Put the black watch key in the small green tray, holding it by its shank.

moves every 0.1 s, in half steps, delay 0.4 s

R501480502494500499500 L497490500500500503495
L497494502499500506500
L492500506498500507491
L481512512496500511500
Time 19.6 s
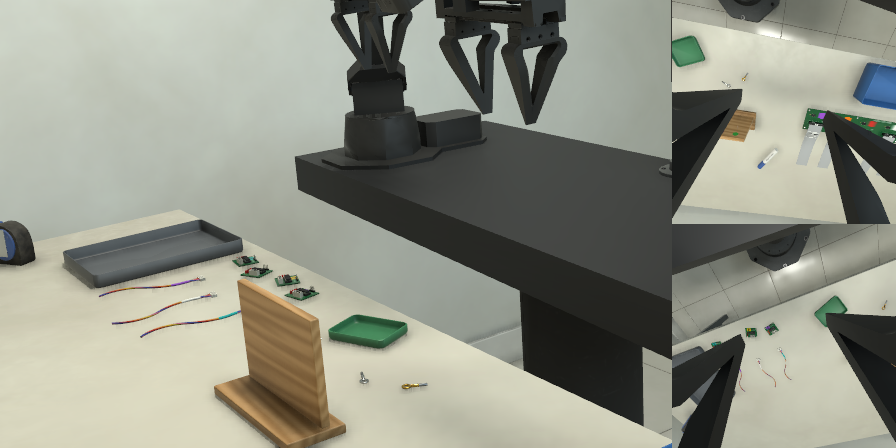C516 R508543564500600502543502410066 L533544475501600500542500409066

L470528520494500515495
L455546531490498523500
L444566542487498530494
L433578550483498535500
L424584552481500539495
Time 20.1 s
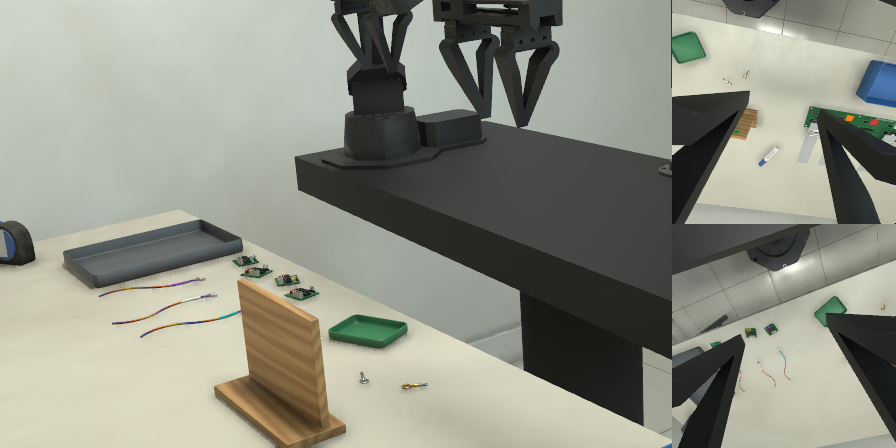C516 R508543564500600502543501410066 L531546476497600498543500410050

L420584550478500541500
L419582545477500542495
L424576542477500542500
L429568538478502541500
L433562535478504541500
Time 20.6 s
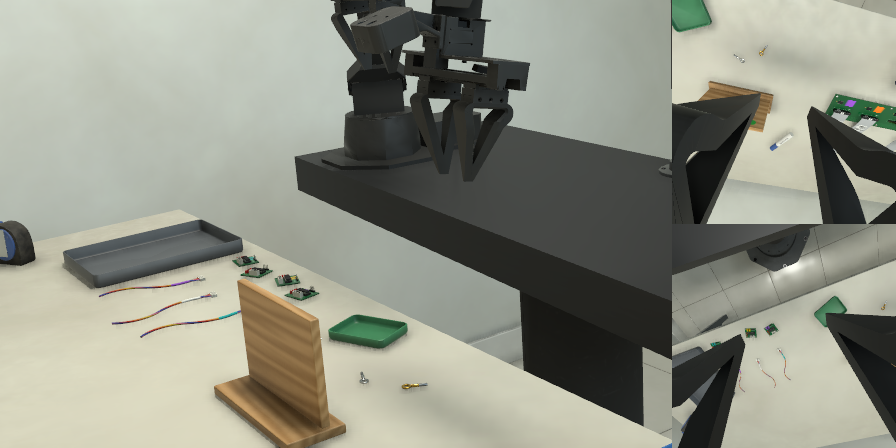C516 R508543564500600502543501410066 L518562485476596486546499411039

L433558530477504542500
L436554525477504542500
L438548521475504541500
L443542517474506539500
L445538513473506540500
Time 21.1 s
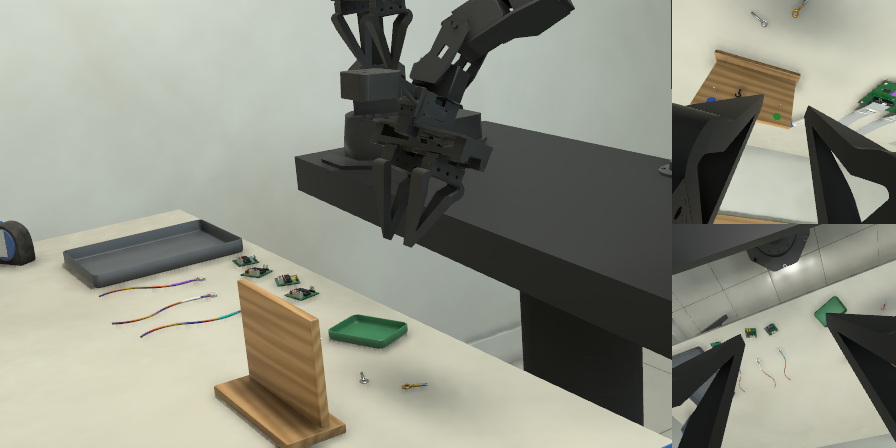C516 R508543564500600502543501410066 L504577492451582471550500413034

L450532510473506540500
L455526506474504539500
L461518504476504535500
L467510502479502533500
L468502501483502530500
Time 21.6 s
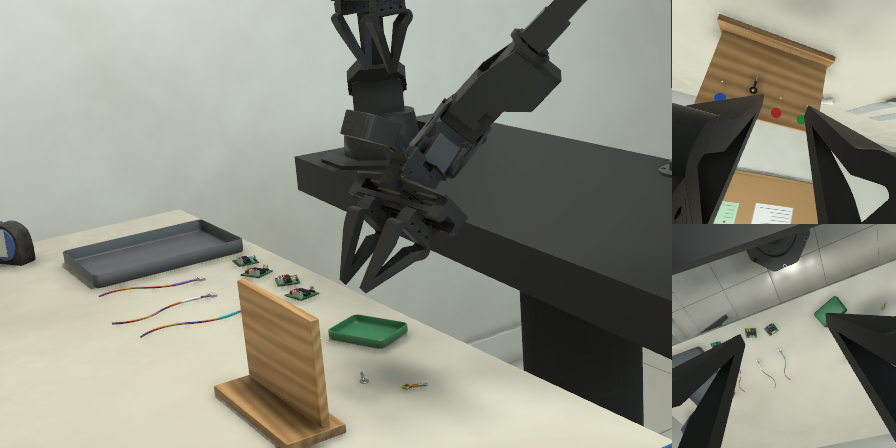C516 R508543564500600502543502410066 L493587494432561459552501414034

L471494502486502525500
L475490504490502520500
L480488503494502515500
L484486505497502512500
hold
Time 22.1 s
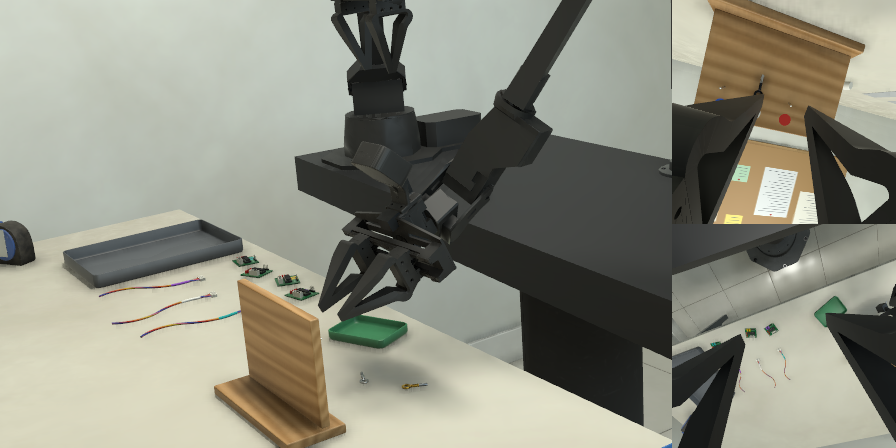C516 R508543564500600502543502410066 L488592494422540453552500414034

hold
L491486504
L491486504501500504493
L486490505
L480494507501500504494
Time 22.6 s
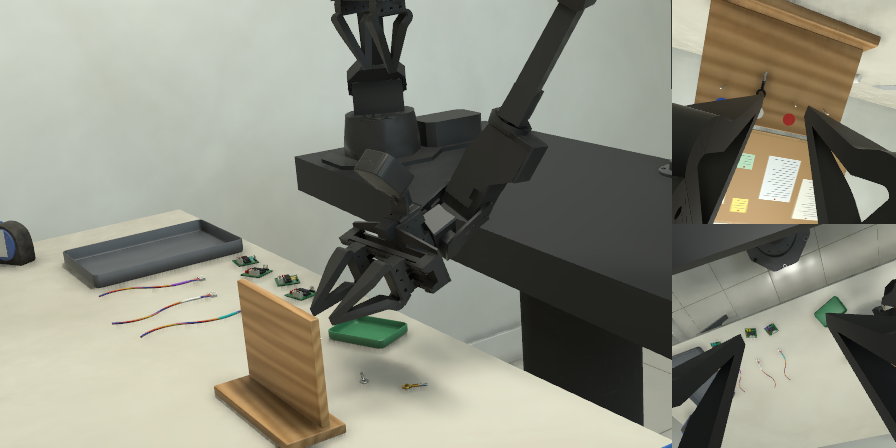C516 R508543564500600502543502410066 L486592493419535452551500414034

L470500507
L459504505498502504494
L451506504498504504500
L448508501
L452504499500504503500
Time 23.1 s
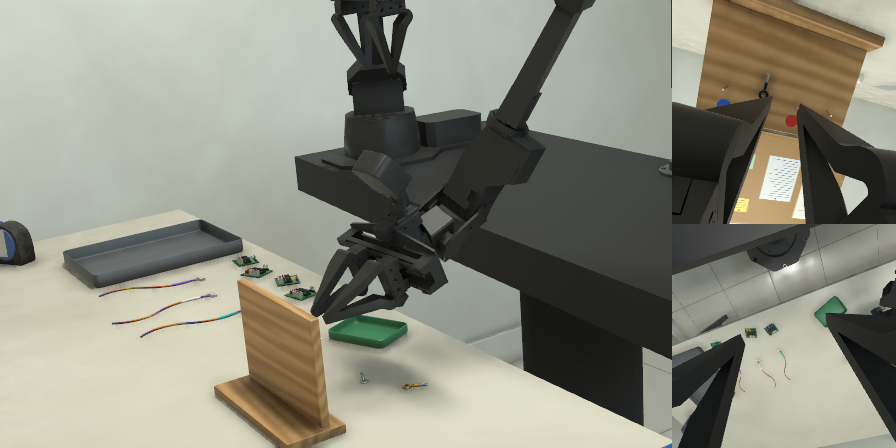C516 R508543564500600502543502410066 L485593494419534452551500414021

L456500495500504503500
L464494495
L472490496500502503500
hold
L484486502
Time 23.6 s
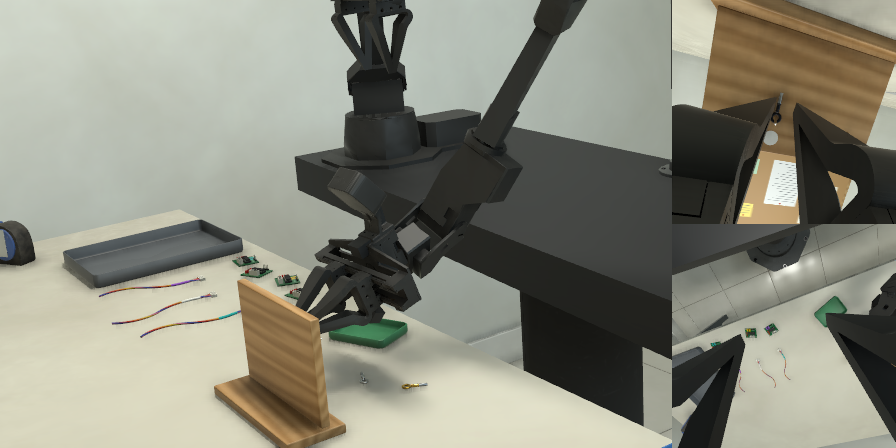C516 R508543564500600502543502410066 L477597494418534453549498413015

L487486502
hold
L487486502501502504485
hold
hold
hold
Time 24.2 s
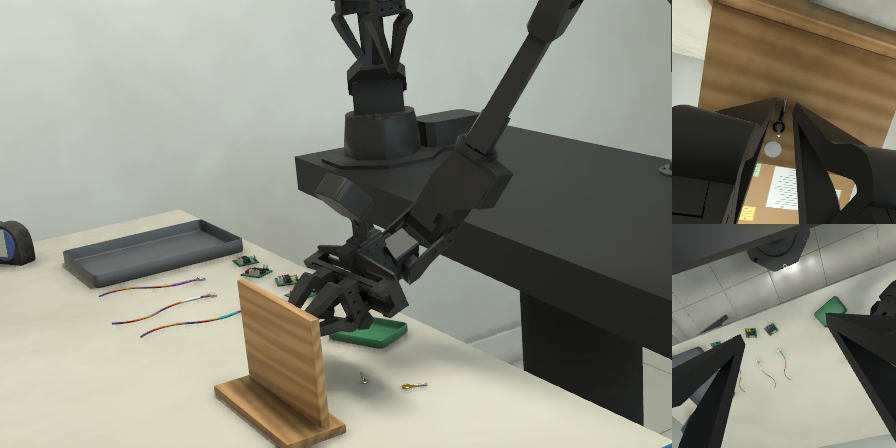C516 R508543564500600502543502410066 L475597493418534454549498413015

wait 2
L494476502
L500468503
L505466506501502504500
L510464510501504504500
L512464516501506504500
L513464518501506504500
L513464518503504500500
L513464518508502494500
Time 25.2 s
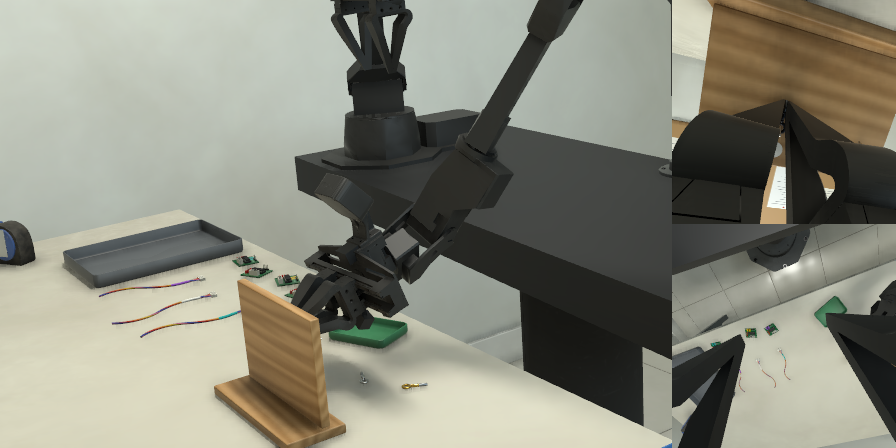C516 R508543564500600502543502410066 L476597493418534454548497412002

L517466522512502483500
L523468528517502472500
L529470538522502466500
L530472547525502464500
L528472554527502462500
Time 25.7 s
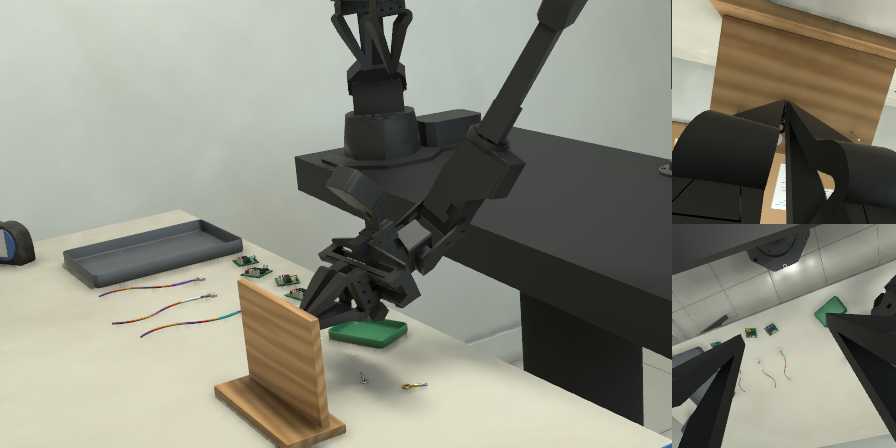C516 R508543564500600502543502410066 L480596495419538456545495411002

L520470560528500464500
L515468564529498466500
L513470565531498467500
L512472566529498466500
L512474566529496466500
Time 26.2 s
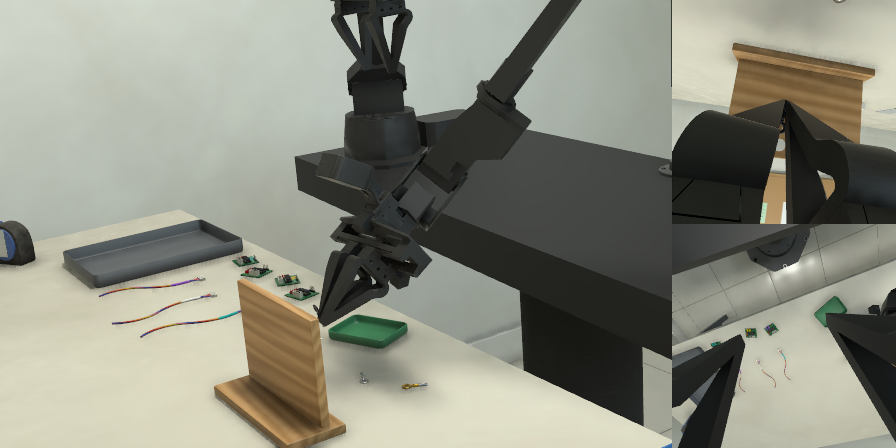C516 R508543564500600502543502410066 L487597502433565463541491409002

L511476564528496464500
L509482563527496462500
L509494558526498461500
L508500554525498459500
L506504548525498459500
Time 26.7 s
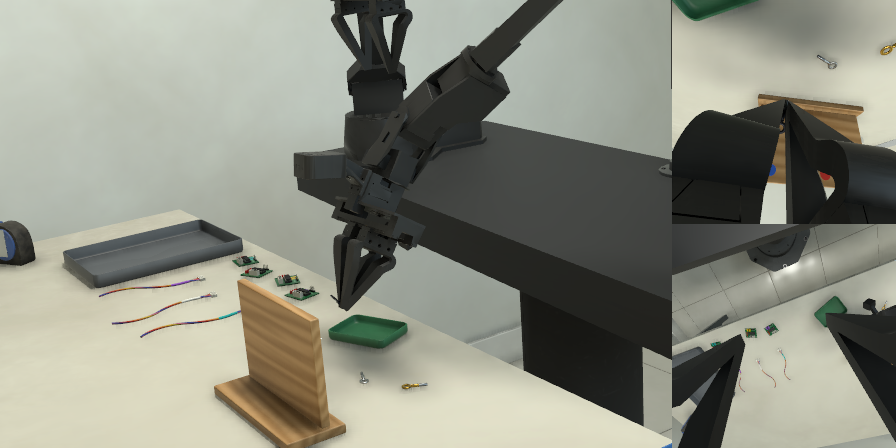C516 R508543564500600502543502410066 L492597513456586475538493408002

L505506546525498459500
L504508542523498460500
L502508536521498462500
L500506527519500466500
L497504520517500470500
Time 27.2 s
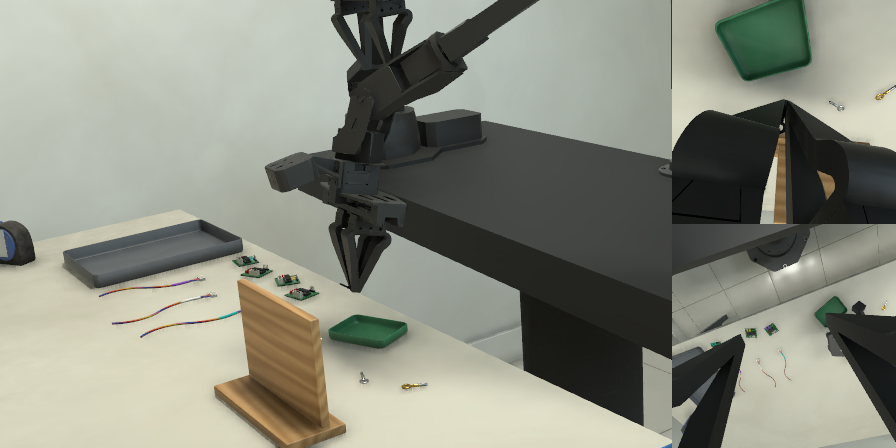C516 R508543564500600502543502410066 L495598523483598489536496407002

L494500512515500476500
L493498508512500483500
L492494506509500488500
L492492506507500492500
hold
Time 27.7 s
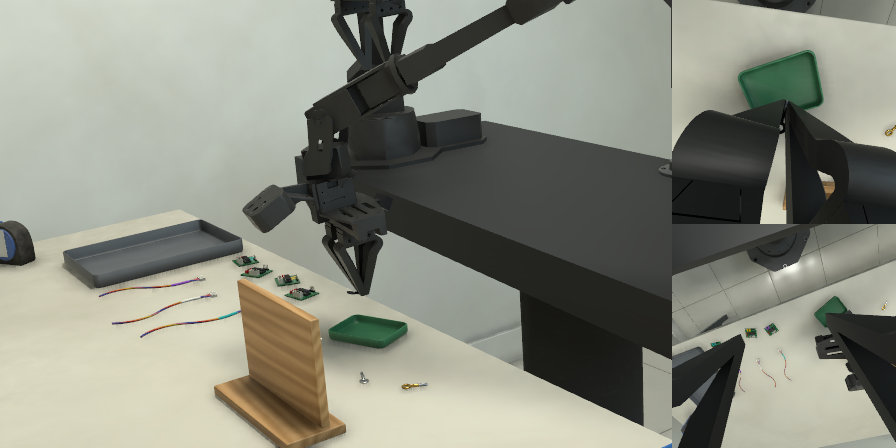C516 R508543564500600502543502410066 L497603529510599502535498406002

hold
hold
hold
L490492503
L491500502
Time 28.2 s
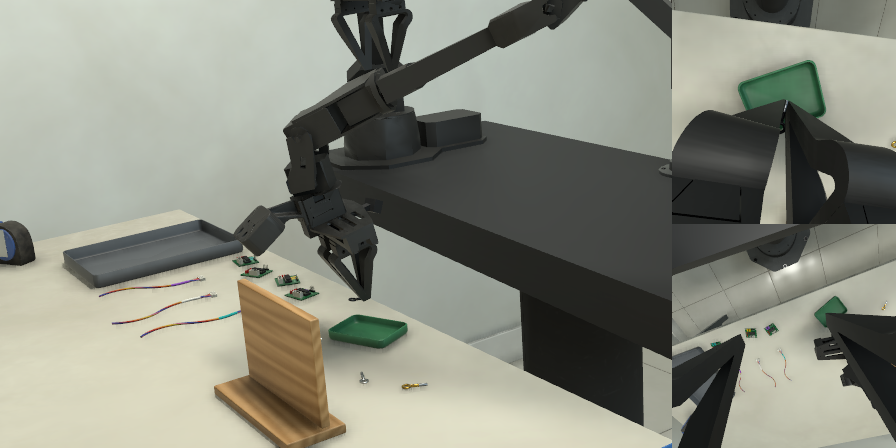C516 R508543564500600502543502410066 L497604529520598506535499406002

L491514502
L491524502
L494530499
L496532498
L497526500
L497520500
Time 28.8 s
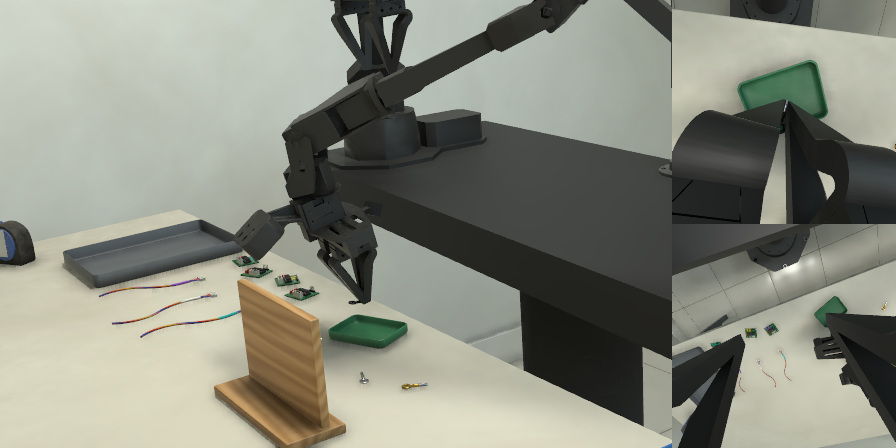C516 R508543564500600502543502410066 L497606529519598506535499406002

L497512500
L496506501
L496502501
hold
hold
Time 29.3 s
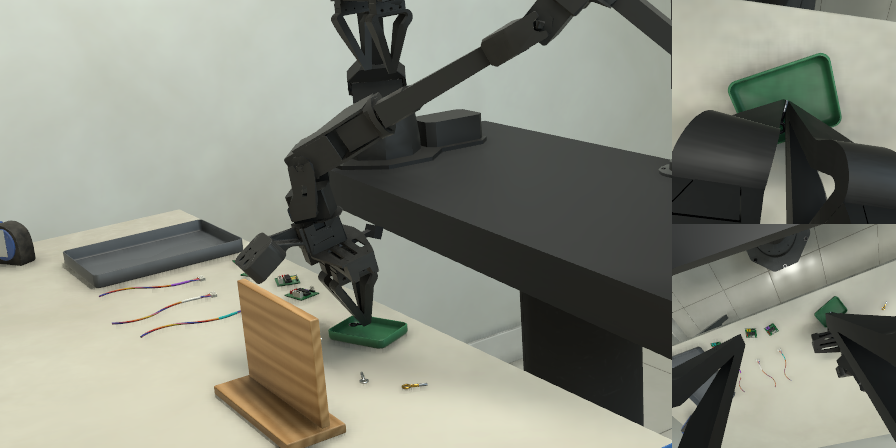C516 R508543564500600502543502410066 L497613529519598506535499406002

hold
L496492501502500503511
L496488501502500503520
L494486499
L496482495
L496478495
